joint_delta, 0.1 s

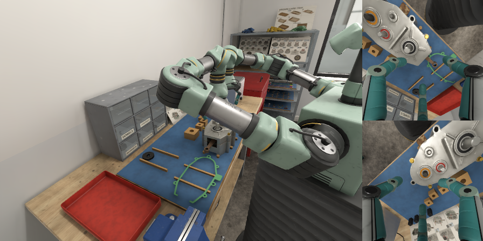R joints 104 15 -82 84 -124 130 159, 507 -39 203, -1 0 -100, 70 71 0, 81, tips 0 -55 146, 39 23 147, -39 23 147. L joints 120 35 -94 112 -100 114 -138, 412 141 223, 0 0 -100, -100 -6 0, 82, tips 0 55 147, 40 -23 147, -40 -23 147. Torso joints 353. Base. Camera -47 655 567, 72 -51 -47, -60 -80 -6

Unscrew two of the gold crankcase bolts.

R478458493413469483558481t500509500i490494500m510494500 L469465515559512443328481t500492500i489506500m511506500 B500500500
